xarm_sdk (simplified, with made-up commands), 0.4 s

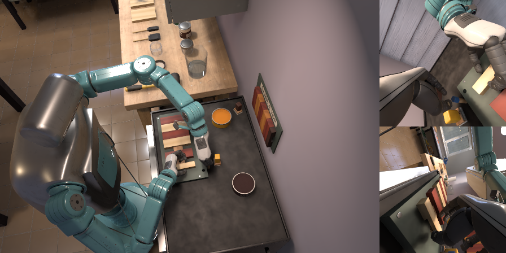R 439 -66 1007, 54 19 -82, -1 97 22, 36, tips 15 21 124, 21 72 125, 4 72 125. L 542 -80 1050, 24 0 -97, -1 100 0, 6, tips 16 -32 123, 16 -61 124, 6 -43 73. Base. Camera 465 -576 2126, 2 52 -85, 98 -16 -7
right.set_servo_cartesian([439.2, -65.8, 1006.5, 164.7, 31.8, 172.5])
right.set_gripper_position(320)
right.move_thumb(15.4, 20.8, 123.9)
right.move_index(20.7, 72.2, 124.7)
right.move_middle(3.7, 71.8, 125.0)
left.set_servo_cartesian([541.7, -80.1, 1050.2, 179.9, 13.9, -179.7])
left.set_gripper_position(50)
left.move_thumb(15.7, -31.5, 123.4)
left.move_index(16.1, -61.0, 124.2)
left.move_middle(6.1, -43.3, 73.1)
base.move(0.0, 0.0, 0.0)

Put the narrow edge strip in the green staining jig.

right.set_servo_cartesian([426.7, -54.4, 1008.8, 157.0, 30.3, 167.6])
right.move_thumb(15.2, 20.9, 123.9)
right.move_index(20.7, 72.8, 124.7)
right.move_middle(3.8, 71.9, 125.0)
left.set_servo_cartesian([541.9, -79.6, 1050.2, 179.9, 14.0, -179.7])
left.set_gripper_position(121)
left.move_thumb(14.7, -26.7, 124.8)
left.move_index(15.1, -67.4, 125.5)
left.move_middle(6.1, -43.4, 74.5)
